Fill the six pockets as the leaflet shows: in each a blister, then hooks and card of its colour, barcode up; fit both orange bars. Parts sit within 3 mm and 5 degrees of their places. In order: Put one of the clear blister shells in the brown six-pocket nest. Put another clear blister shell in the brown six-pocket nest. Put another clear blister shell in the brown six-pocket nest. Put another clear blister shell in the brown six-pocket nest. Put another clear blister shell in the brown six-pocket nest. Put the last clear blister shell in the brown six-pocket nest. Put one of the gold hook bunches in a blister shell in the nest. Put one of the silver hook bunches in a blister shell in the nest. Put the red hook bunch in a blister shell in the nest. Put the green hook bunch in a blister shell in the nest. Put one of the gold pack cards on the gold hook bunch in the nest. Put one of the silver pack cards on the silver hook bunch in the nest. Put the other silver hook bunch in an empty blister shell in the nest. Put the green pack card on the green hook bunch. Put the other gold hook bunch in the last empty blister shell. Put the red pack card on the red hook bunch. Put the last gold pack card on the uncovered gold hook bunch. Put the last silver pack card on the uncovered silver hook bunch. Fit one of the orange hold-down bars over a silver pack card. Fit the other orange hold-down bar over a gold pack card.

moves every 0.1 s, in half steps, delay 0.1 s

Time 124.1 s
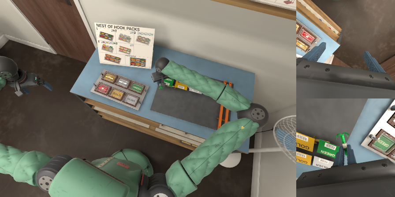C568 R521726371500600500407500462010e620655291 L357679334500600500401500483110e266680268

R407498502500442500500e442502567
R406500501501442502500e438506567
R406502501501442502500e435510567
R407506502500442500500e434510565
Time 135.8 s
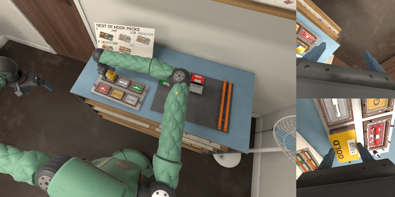C568 R430734393500600500462500408065e544661341 L357678334500600500401500483110e267680268

R503512496
R503518496502502499500e485510505
R501520497
R501518497
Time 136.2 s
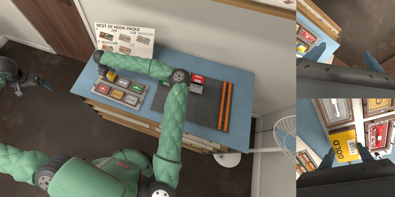C568 R430738393501600500461501408065e544662341 L357679334500600500401500483110e267680268

R501514497
R502508499
R502502499500498500509
hold
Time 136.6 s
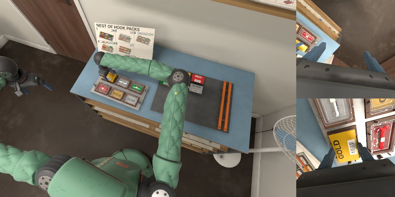C568 R430741393500600500461501408065e543663341 L357679334500600500401500483110e267680268

hold
hold
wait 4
R503496496
hold
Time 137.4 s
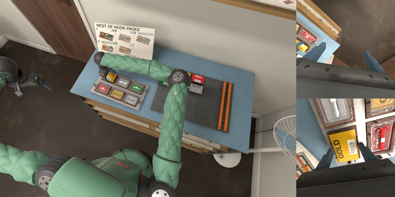C568 R430741393501600500462500408074e543663341 L357679334500600500401500483110e267680268

hold
hold
R501482497
R504466498
R520444495e508478494
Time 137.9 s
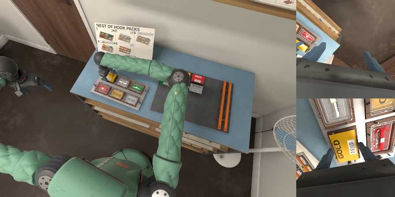C568 R430740393501600500462500408074e544663341 L357679334500600500401500483110e267680268

R542434490e529468486
R571442486
R593462484
R606478484500498500500e586498470
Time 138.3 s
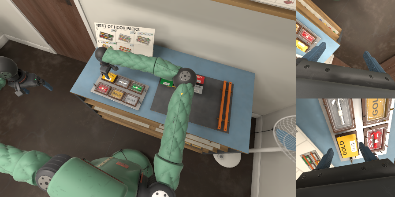C568 R438728392501600501462501408074e552656337 L357679334500600500401500483110e267680268

R607490481e585502468
R609494481e584508466
R609498481e584508462
R609498481498498501500e580510459
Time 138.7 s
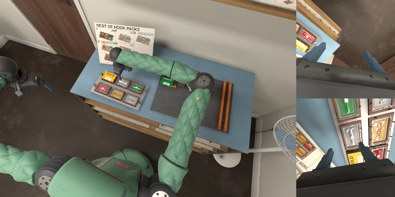C568 R464726388500600501463501407074e577655327 L357678334500600500401500483110e266680268

R609498481e578510456
R611498480500498500500e578510451
R609496481e574512451
R605496481499498498500e568514452
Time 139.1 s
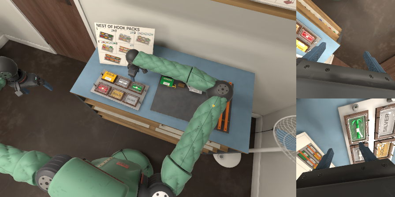C568 R487726385500600501464501407074e596656316 L357678334500600500401500483110e266680268

R607498481e566514449
R607498481500498500500e564514445
R607496481e561516444
R609496481e561516440
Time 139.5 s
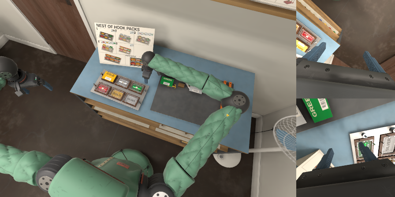C568 R510726381500600501465501406074e611658302 L357678334500600500401500483110e266680268

R612498481500498500500e557516440
R607498481e552516440
R607496481e545516443
R609498481499498498500e544518442
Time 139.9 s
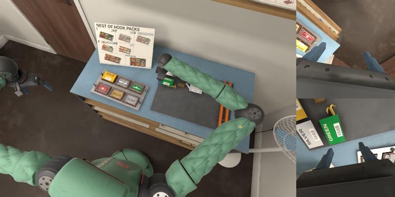C568 R530726379500600501466501406074e622660291 L357678334500600500401500483110e266680268

R607498481e543520440
R609498481e541518439
R609498481e535516442
R607498481500498500500e532516443
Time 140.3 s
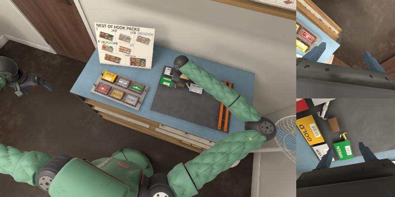C568 R553726375500600501467500406074e632664276 L357678334500600500401500483110e266680268

R607500481e530522444
R605502482500498500500e526520449
R607510481e525520447
R596522482e519518457
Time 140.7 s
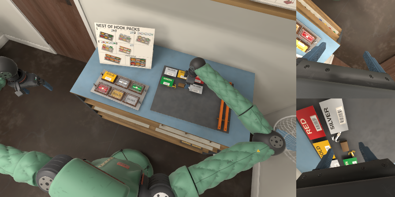C568 R579727371500600500469500405074e641669259 L357678334500600500401500483110e266680267

R584532484
R555536490
R524530494
R505516497
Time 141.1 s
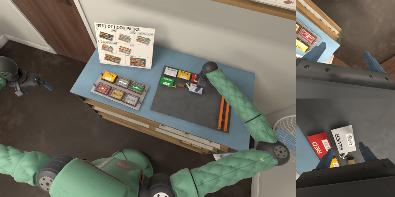C568 R593733369500600500469500405074e644672253 L357678334500600500401500483110e266680268

hold
hold
hold
hold
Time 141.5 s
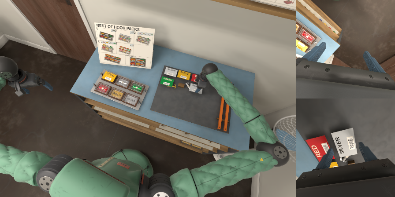C568 R594735369500600500469500405074e644673253 L357678334500600500401500483110e266680268

R500498500
hold
hold
R499498498
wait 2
R499504498500498500500
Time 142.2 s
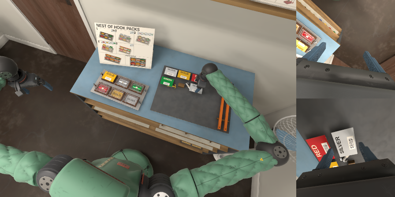C568 R594735369500600500469500405074e644673253 L357678334500600500401500483110e266680268

R499512498
R501520497
R501524497
R501522497
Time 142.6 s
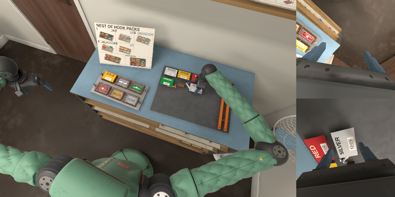C568 R594738369500600500470500405074e644674253 L357678334500600500401500483110e266680268

R499514498
R499508498
R499504498
hold
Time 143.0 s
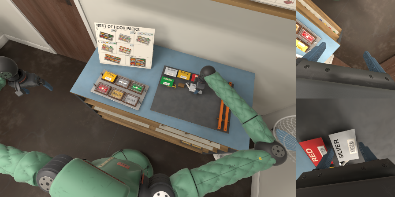C568 R594742369500600500470500405074e644675253 L357678334500600500401500483110e266680268

R502498499500498500488
hold
R501498497
hold
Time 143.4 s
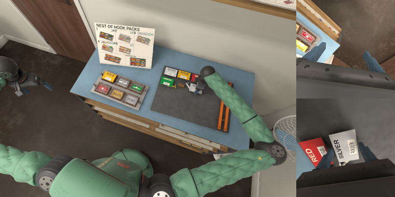C568 R594742369500600500470500404065e644676253 L357678334500600500401500483110e266680268

hold
hold
R499482498
R497464499e495484512
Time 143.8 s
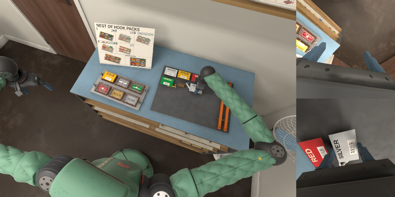C568 R594742369500600500470500404065e644676253 L357678334500600500401500483110e266680268

R480440501e491474518
R459424503500502500500
R427436506
R403458509500502500500e476474555
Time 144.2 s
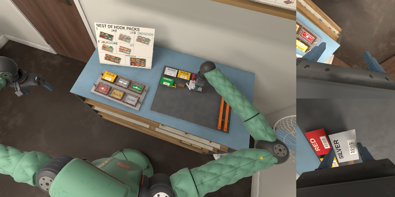C568 R588729370500600500470500405065e643671255 L357678334500600500401500483110e266680267

R391480510e469476567
R391490510500502500500e466482571
R388496510500502500500e464486574
R388496510500502500500e458482577
